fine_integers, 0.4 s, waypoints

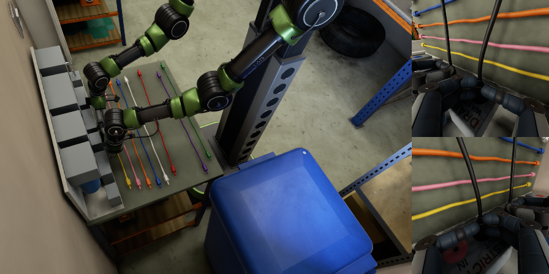R 611 -45 43, 15 60 -79, -6 80 60, 4, tips 0 -10 125, 12 11 131, -12 13 132. L 613 25 43, 15 -60 -79, 9 80 -59, 5, tips 0 9 126, 12 -12 131, -12 -13 131. Base. Camera 640 678 1084, -33 -42 -84, -89 43 14
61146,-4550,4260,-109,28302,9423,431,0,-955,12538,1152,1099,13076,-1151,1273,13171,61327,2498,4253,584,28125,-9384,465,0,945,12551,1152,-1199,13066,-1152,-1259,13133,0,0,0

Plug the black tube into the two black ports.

61150,-4544,4306,-95,28197,9431,0,0,925,11066,1151,-875,11708,-1152,-844,11731,61335,2502,4345,527,28082,-9469,0,0,-1025,11049,1152,743,11781,-1152,735,11770,35,45,1
